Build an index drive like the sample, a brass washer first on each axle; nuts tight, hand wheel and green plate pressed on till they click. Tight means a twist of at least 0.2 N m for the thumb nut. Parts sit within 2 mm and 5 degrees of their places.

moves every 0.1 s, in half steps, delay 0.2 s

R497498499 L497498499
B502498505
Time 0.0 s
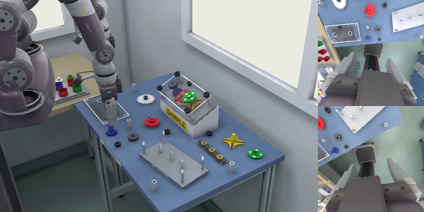C532 R451681524499600500524500403094e425560513 L441670586499600500525500403094e404554588

B508492519
B516485536
B523479550
B527476559
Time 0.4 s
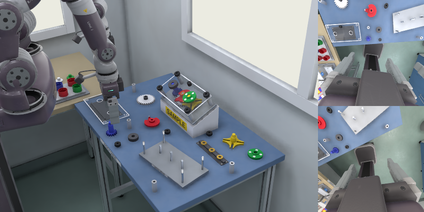C532 R454680526500600500528500404094e427560513 L441670588500600500528500404094e404554588

B528475561
R501500502 L501500502 B526477556
B521482545
B513489529
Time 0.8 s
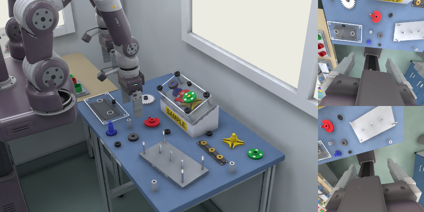C532 R471681535499600500545500411094e445560518 L447670593499600500545501411094e409554587

hold
hold
hold
hold
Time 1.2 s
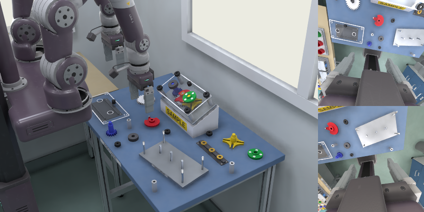C532 R476681540499600499551500414094e454560522 L449670596499600500551501414094e412553587

hold
hold
hold
hold
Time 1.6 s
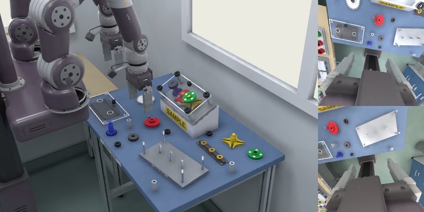C532 R476681540499600500551500414094e454560522 L448670596499600500551500414094e412554587

hold
hold
hold
hold
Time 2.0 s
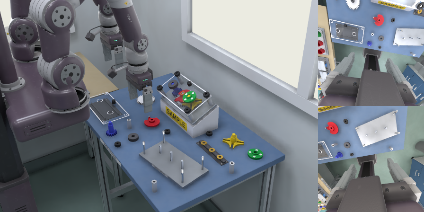C532 R476681540499600500551500414094e454560521 L448670596499600500551500414094e412554587

hold
hold
R511498505500500500497
R528496513500500500488
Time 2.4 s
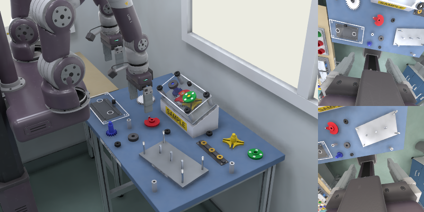C532 R476681540499600500551500414094e454560521 L448670596499600500551501414094e412554587

R554496524
R577496533500500500490
R590494539
R597492542501500497490
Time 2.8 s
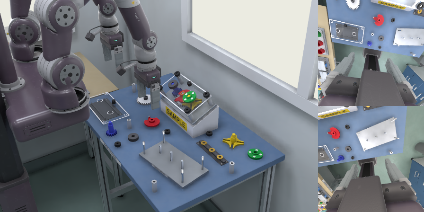C532 R485680544499600499551500414072e457562523 L448670596499600500551500414094e412554587

R597492542
R597494542501500497490
R597494542
R595492543501500497492
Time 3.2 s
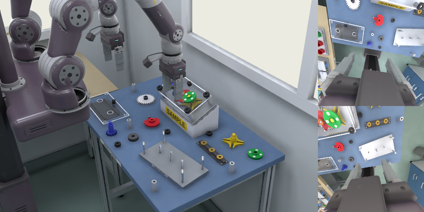C532 R506679553499600499551500414052e468568527 L448670596499600500551501414094e412554587

R588494540
R578494535501500497497
R557496525
R534496516
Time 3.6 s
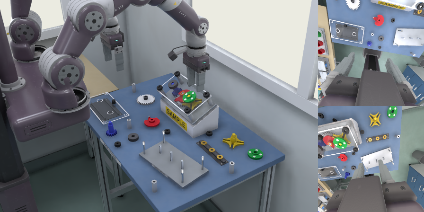C532 R527678562499600499551500414041e479578532 L448670596499600500551501414094e412554587

R514496507
hold
hold
R497498499502500499500
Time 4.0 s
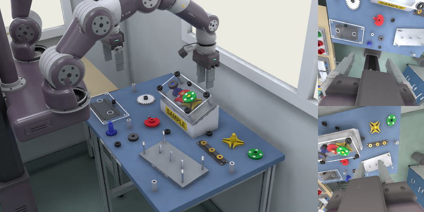C532 R533678565499600499551500414041e483584534 L448670596499600500551501414094e412554587

hold
hold
hold
hold
hold
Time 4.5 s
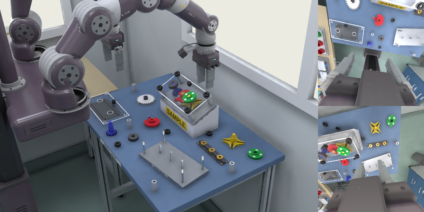C532 R533678565500600500551500414041e483584534 L448670596499600500551500414094e412554587

R497496499
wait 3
R497500499 L497502499
R497508499e500512500 L497508499e503512501
R497520499e500524500 L499520498e500522500
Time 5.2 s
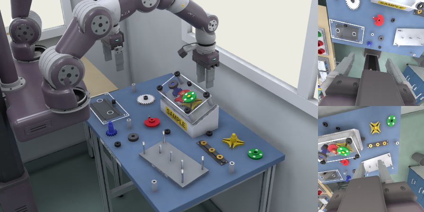C532 R533678565500600500551500414041e483583534 L448670596499600500551500414094e412554587

R497530499e500534500 L499530498e500534500
R497538499e501540502 L498538501e501540502
R499546498e504546502 L498546501e507546503
R499548498e504548502 L497550499e508546502
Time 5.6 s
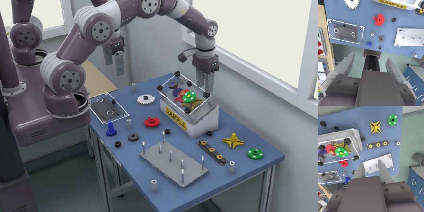C532 R533683565500600500551500414041e483588534 L448676596499600500551501414094e412558587

R499542498e501546502 L497544499e504544499
R497540499e500544500 L496542498e503542501
R497538499e500542500 L496538498e500540500
R497538499e501542502 L499536498e500540500
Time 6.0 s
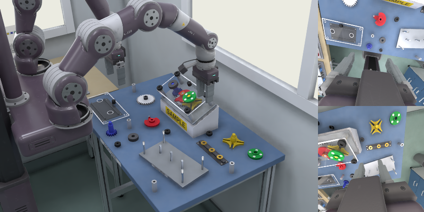C532 R533694565500600500551500414041e483598534 L449686596499600500551500414094e413568588

R497540499e501542502 L500538500e501542502
R497538499e501542502 L497538499e500542500
R500536500e500542500 L497538499e500542500
R499538498e500542500 L497540499e501542502
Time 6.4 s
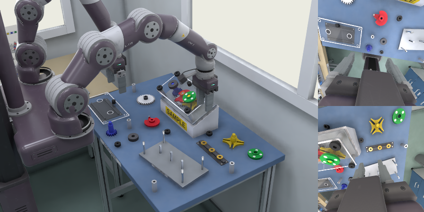C532 R533703565500600500551500414041e483607534 L449695596499600500551500414094e413577588

R497538499e501542502 L497540499e503542501
R497538499e501542502 L497538499e503540501
R497536499e501540502 L497536499e501540502
R499536498e501540502 L499538498e501540502
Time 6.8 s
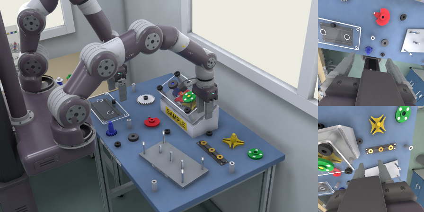C532 R533712565500600500551500414041e483616534 L448704596499600500551500414094e413586588

R499536498e501542502 L499538498e501540502
R498538501e501542502 L498538501e501540502
R498536501e501540502 L498536501e500540500
R497532499e500538500 L497532499e497536499
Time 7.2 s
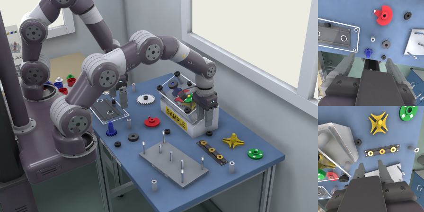C532 R533721565500600500551500414041e483625534 L448713596499600500551500414094e413595588

R499522498e496532498 L499524498e492532498
R499510498 L499512498e494520499
hold
hold
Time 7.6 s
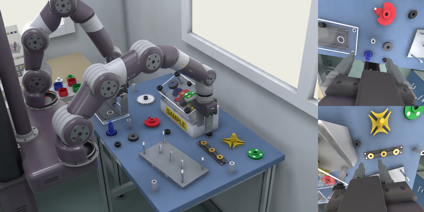C532 R533727565500600500551500414041e483633534 L448720596499600500551501414094e412603587

hold
hold
R497500499
R497504499 L501504502500500500486
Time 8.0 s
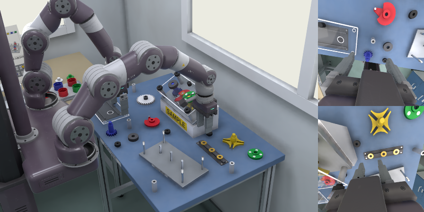C532 R533727565500600500551500414041e483633534 L448720596499600500551501414094e412603587

R497516499 L508516504
R500532500 L519534511500500500460
R500548500 L533552517501500497467
R499552498 L534554516501500497480
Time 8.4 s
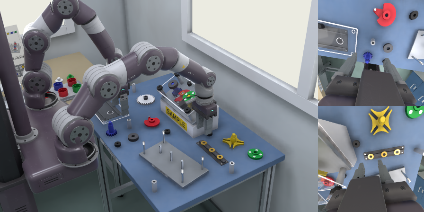C532 R533730565500600500551500414041e483634534 L450722597499600500551501414065e414605588

R497538499 L525540512
R497520499 L512522507
R497506499 L504508502
hold
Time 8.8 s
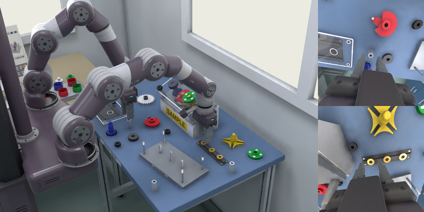C532 R533740565500600500551500414041e486640536 L456733600499600500551500414034e424613591

hold
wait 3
L496498498
hold
L497498499
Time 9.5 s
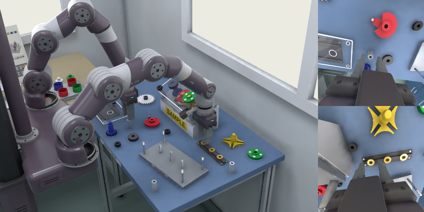C532 R533740565500600500551500414041e486641536 L457733600500600500551500414034e425614592

hold
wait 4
R498508501
R498518501
R498522501
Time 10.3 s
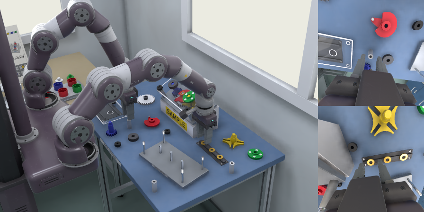C532 R533740565500600500551500414041e486641536 L457733600500600500551500414034e425614592

R498518501
R497510499
hold
hold
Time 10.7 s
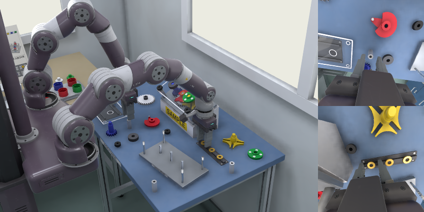C532 R533745565500600500551500414041e487644537 L457733600500600500551500414034e425614592

R497498499500500500479
hold
hold
hold
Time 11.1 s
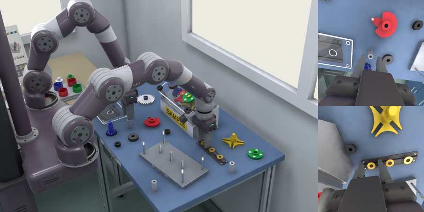C532 R533745565500600500551500414039e487644537 L457733600500600500551500414034e425614592

hold
R499498498500500500496
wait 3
R497490499
R494480499 L498498501
R480476487498500501500
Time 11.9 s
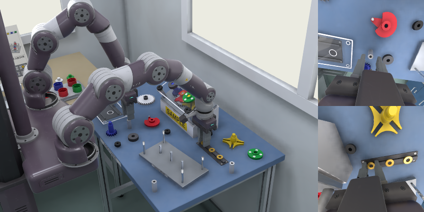C532 R533745565500600500551500414023e487644537 L457733600500600500551500414034e425614592

R462478475498500504500
R439478466498498504500
R421476463498496504500
R413472469499492503500
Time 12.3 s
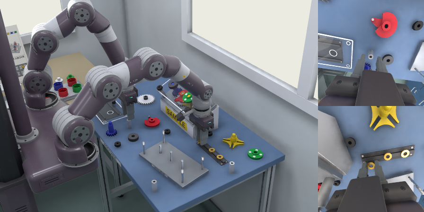C532 R529741563499600499551500414023e484638535 L457733601500600500551500414034e425613592

R413468476498490501500
R411466482500488500500
R412466483500486500500
R420468483500488500500
